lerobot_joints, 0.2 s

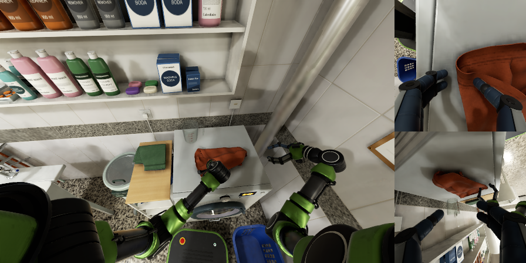R joints 41 16 103 57 -89 -169, 535 -362 1059, 18 80 -58, -97 25 5, 60, tips 0 -39 146, 12 38 147, -12 38 147. L joints -45 6 104 -34 -88 -125, 441 -50 900, 0 0 -100, 96 27 0, 46, tips 0 33 146, 12 -31 146, -12 -31 147. Torso joints 670. Base. Head 5 48. Camera 112 5 1674, 66 6 -75, 9 -100 0
{"right_j1.pos": 41.0, "right_j2.pos": 15.7, "right_j3.pos": 103.1, "right_j4.pos": 56.6, "right_j5.pos": -88.8, "right_j6.pos": -168.7, "right_grip.pos": 48, "right_thumb_x.pos": 0.0, "right_thumb_y.pos": -39.2, "right_thumb_z.pos": 145.6, "right_index_x.pos": 11.5, "right_index_y.pos": 38.1, "right_index_z.pos": 146.7, "right_middle_x.pos": -11.5, "right_middle_y.pos": 37.9, "right_middle_z.pos": 146.6, "left_j1.pos": -44.8, "left_j2.pos": 5.8, "left_j3.pos": 104.1, "left_j4.pos": -34.2, "left_j5.pos": -87.8, "left_j6.pos": -124.7, "left_grip.pos": 37, "left_thumb_x.pos": 0.0, "left_thumb_y.pos": 32.6, "left_thumb_z.pos": 146.0, "left_index_x.pos": 11.5, "left_index_y.pos": -30.9, "left_index_z.pos": 146.5, "left_middle_x.pos": -11.5, "left_middle_y.pos": -30.6, "left_middle_z.pos": 146.7, "t1.pos": 670.0, "forward.pos": 0.0, "left.pos": 0.0, "turn_left.pos": 0.0, "pan.pos": 4.9, "tilt.pos": 48.1}

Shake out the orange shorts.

{"right_j1.pos": 41.0, "right_j2.pos": 15.6, "right_j3.pos": 103.2, "right_j4.pos": 56.6, "right_j5.pos": -88.8, "right_j6.pos": -168.7, "right_grip.pos": 48, "right_thumb_x.pos": 0.0, "right_thumb_y.pos": -39.5, "right_thumb_z.pos": 145.6, "right_index_x.pos": 11.5, "right_index_y.pos": 38.4, "right_index_z.pos": 146.8, "right_middle_x.pos": -11.5, "right_middle_y.pos": 38.2, "right_middle_z.pos": 146.7, "left_j1.pos": -44.8, "left_j2.pos": 5.6, "left_j3.pos": 102.9, "left_j4.pos": -34.2, "left_j5.pos": -86.6, "left_j6.pos": -123.9, "left_grip.pos": 37, "left_thumb_x.pos": 0.0, "left_thumb_y.pos": 31.8, "left_thumb_z.pos": 145.4, "left_index_x.pos": 11.5, "left_index_y.pos": -31.4, "left_index_z.pos": 146.4, "left_middle_x.pos": -11.5, "left_middle_y.pos": -30.7, "left_middle_z.pos": 146.7, "t1.pos": 670.1, "forward.pos": 0.0, "left.pos": -0.1, "turn_left.pos": 0.0, "pan.pos": 4.9, "tilt.pos": 48.1}
